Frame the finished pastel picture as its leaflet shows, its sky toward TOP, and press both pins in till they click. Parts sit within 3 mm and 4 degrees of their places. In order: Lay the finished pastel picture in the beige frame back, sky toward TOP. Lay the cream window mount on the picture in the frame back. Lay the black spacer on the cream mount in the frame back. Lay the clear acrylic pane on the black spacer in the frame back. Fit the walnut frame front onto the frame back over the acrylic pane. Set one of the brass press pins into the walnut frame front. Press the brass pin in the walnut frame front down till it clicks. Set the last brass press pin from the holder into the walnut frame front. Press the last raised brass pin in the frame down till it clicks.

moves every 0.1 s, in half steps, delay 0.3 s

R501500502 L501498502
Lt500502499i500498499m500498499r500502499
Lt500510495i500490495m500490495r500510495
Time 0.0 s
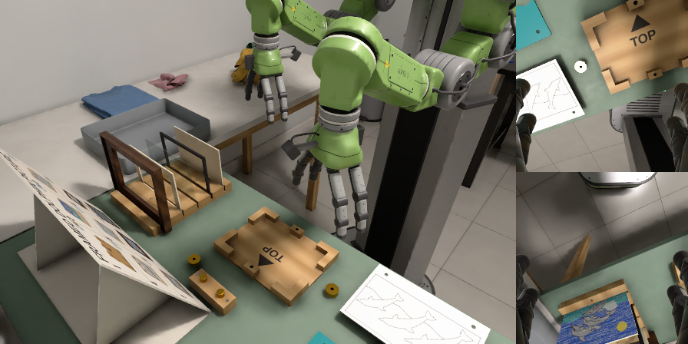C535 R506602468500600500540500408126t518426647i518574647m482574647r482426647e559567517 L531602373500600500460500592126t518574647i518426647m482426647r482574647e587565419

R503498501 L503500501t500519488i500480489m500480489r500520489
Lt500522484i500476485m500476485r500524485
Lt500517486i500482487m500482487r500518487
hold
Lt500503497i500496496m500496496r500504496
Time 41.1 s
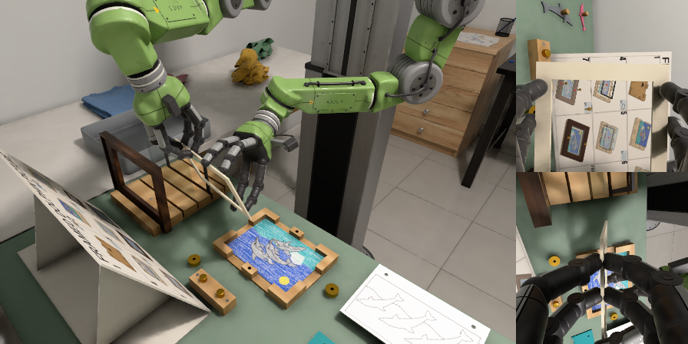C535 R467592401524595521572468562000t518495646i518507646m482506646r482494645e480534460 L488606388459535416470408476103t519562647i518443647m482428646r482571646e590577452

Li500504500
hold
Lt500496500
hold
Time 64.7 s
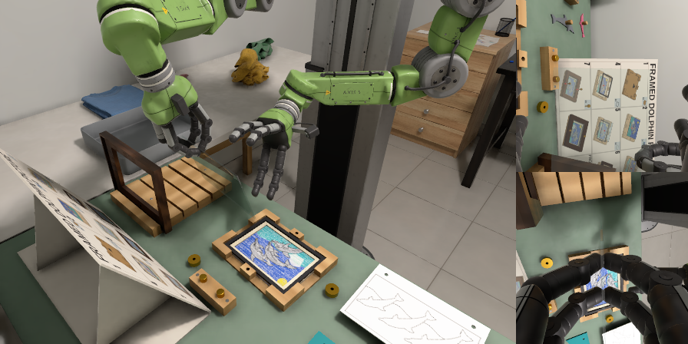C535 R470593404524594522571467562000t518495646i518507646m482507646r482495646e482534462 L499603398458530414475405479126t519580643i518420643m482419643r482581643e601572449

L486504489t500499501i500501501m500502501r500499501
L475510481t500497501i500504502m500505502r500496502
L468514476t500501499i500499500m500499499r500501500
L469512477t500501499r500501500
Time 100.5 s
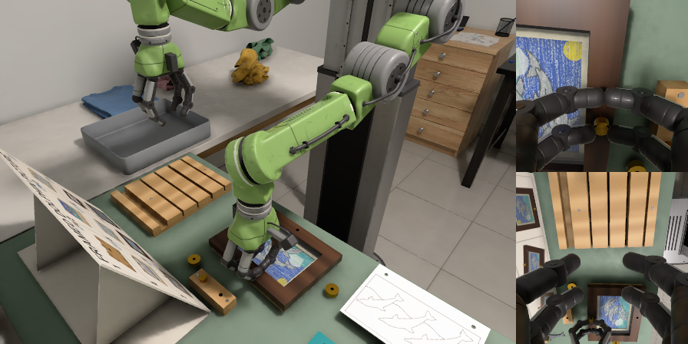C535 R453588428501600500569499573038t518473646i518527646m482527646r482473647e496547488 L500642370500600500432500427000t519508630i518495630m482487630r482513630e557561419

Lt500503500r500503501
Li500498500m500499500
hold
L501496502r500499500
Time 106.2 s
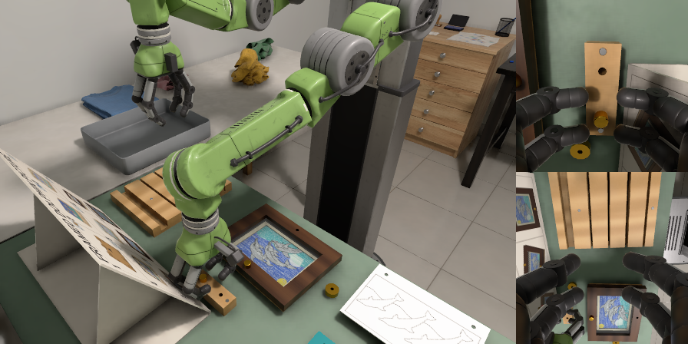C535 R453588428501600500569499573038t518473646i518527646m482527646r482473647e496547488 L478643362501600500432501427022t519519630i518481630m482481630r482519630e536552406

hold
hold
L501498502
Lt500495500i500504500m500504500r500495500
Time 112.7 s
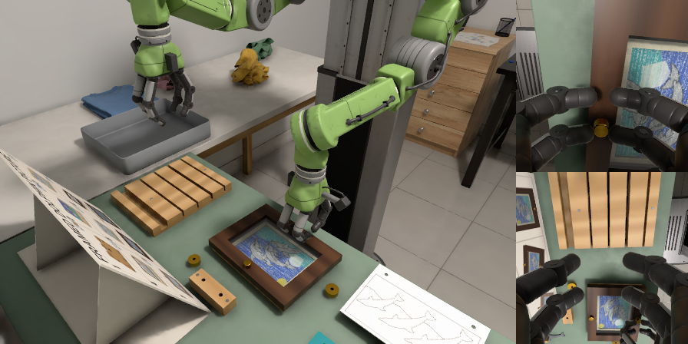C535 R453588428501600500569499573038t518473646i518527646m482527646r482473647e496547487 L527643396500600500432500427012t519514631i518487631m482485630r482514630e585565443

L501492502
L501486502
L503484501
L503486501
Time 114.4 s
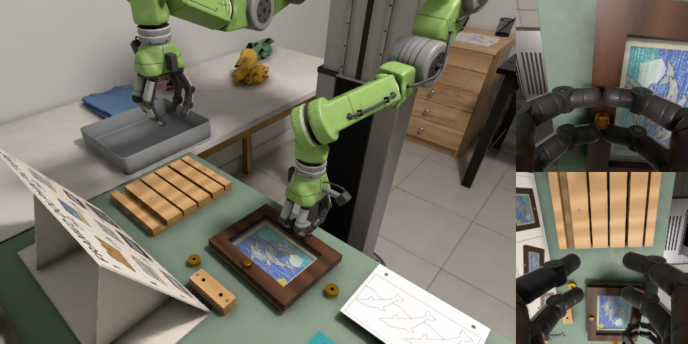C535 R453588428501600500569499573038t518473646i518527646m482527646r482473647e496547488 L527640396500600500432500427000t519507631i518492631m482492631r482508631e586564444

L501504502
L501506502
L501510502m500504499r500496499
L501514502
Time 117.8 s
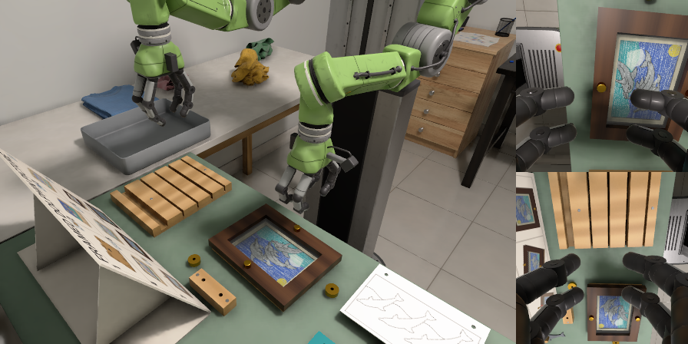C535 R453588428501600500569499573038t518473646i518527646m482527646r482473647e496547488 L527620396500600500432500427045t518530630i518470630m482470631r482530631e587558445

done
